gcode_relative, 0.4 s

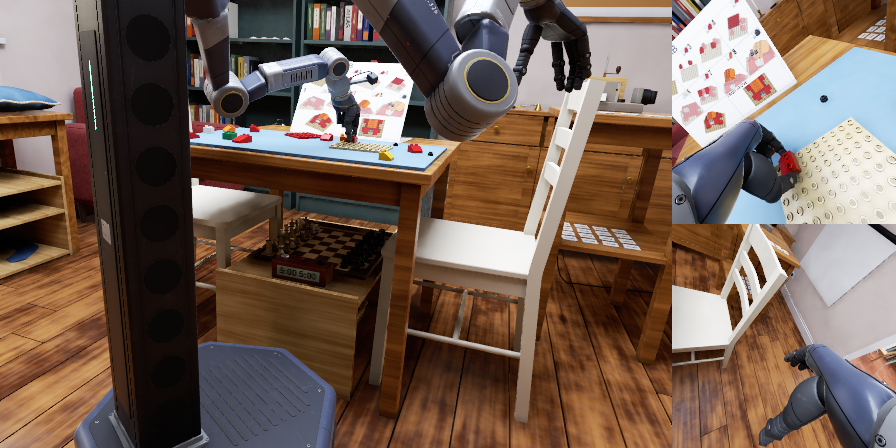R 461 -345 930, 0 1 -100, 97 -26 0, 96, tips 15 -12 123, 21 106 124, 4 106 125, -13 107 122, -28 104 102. L 592 281 754, 5 -4 -100, -86 -51 -2, 13, tips 15 -28 123, 15 -67 125, 6 -45 63, -10 -43 56, -22 -42 51. Base. Camera -354 -759 912, 63 72 -30, 76 -64 5

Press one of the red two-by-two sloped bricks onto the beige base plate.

T2 G91 G1 X-0.3 Y0.0 Z3.4 A-0.4 B-0.4 C0.0 S0.0
T2 M100 (thumb) -1.5 9.4 5.9
T2 M100 (index) -2.4 -9.5 7.5
